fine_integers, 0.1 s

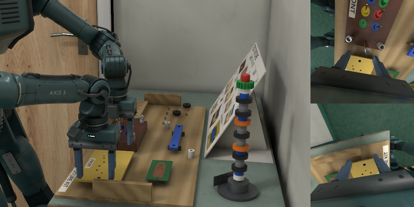R 396 -248 57, 0 0 -100, -100 1 0, 66. L 399 -36 58, 0 0 -100, 100 -1 0, 66. Base. Camera 669 -1205 557, -13 94 -31, 99 14 1
39648,-24764,5683,22114,-22305,-65,6576,39944,-3565,5836,22281,22111,24,6573,0,0,0

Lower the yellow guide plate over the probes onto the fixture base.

39648,-24778,5718,22101,-22318,-59,6576,39884,-3523,5636,22277,22113,43,6573,-13,24,0
